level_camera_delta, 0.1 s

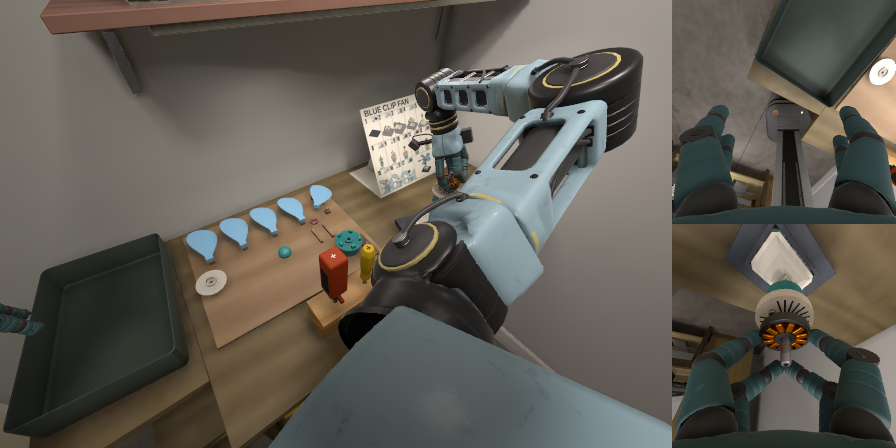R 305 392 554, 41 89 -20, 47 -2 88, 47, tips 18 -30 131, 19 33 132, -19 7 127, -19 -7 127. L -426 322 91, 0 100 0, 47 0 88, 112, tips 19 66 131, 19 -66 131, -19 -66 131, -19 66 131. Base. Head -62 45. Camera 1402, 0 71 71, 100 0 0

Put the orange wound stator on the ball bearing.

R501502500499500500557t501467500i500530500m500551506r500449506 L500500501500500500500 B500500500
